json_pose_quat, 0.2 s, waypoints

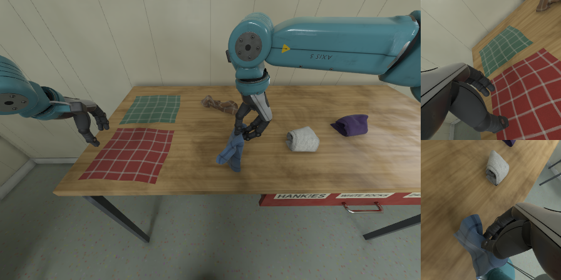R 521 -80 947, 0 43 -90, 0 -90 -43, 0, tips 16 43 123, 21 57 125, 4 55 125. L 533 320 932, 0 -1 -100, -98 -18 0, 54, tips 15 -12 124, 21 -81 125, 4 -81 126. Base. Head 0 45. Camera 210 0 1228, 71 0 -71, 0 -100 0
{"right": {"position": [0.521, -0.080, 0.947], "rotation": [0.218, -0.976, -0.002, -0.001], "gripper": 0.000, "thumb": [0.016, 0.043, 0.123], "index": [0.021, 0.057, 0.125], "middle": [0.004, 0.055, 0.125]}, "left": {"position": [0.533, 0.320, 0.932], "rotation": [0.005, 0.767, -0.642, 0.002], "gripper": 0.054, "thumb": [0.015, -0.012, 0.124], "index": [0.021, -0.081, 0.125], "middle": [0.004, -0.081, 0.126]}, "base": [0.000, 0.000, 0.000], "head": [0.000, 0.784]}

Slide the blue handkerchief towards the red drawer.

{"right": {"thumb": [0.020, 0.075, 0.105], "index": [0.019, 0.032, 0.113], "middle": [0.005, 0.046, 0.119]}, "left": {"position": [0.533, 0.320, 0.931], "middle": [0.004, -0.081, 0.125]}}
